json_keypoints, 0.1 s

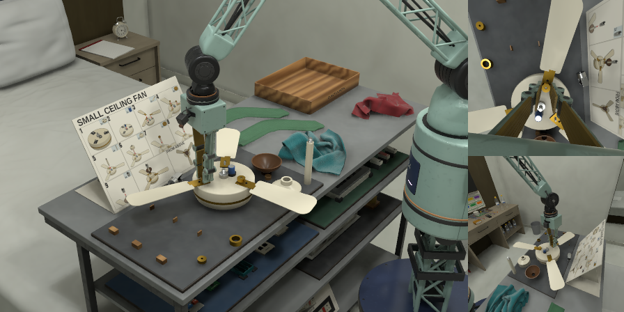R 788 187 916, 0 -1 -100, 59 -81 1, 22. Base. Camera 627 1719 1885, 4 -86 -51, -100 -5 0
{"arm": {"points": [787.8, 188.0, 1035.5, 775.4, 204.1, 915.4, 800.5, 170.0, 915.7]}, "base": [0.0, 0.0, 0.000]}

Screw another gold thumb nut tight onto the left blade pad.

{"arm": {"points": [788.5, 188.5, 1035.5, 783.6, 205.2, 915.4, 794.2, 170.1, 915.7]}, "base": [0.0, 0.2, 0.000]}
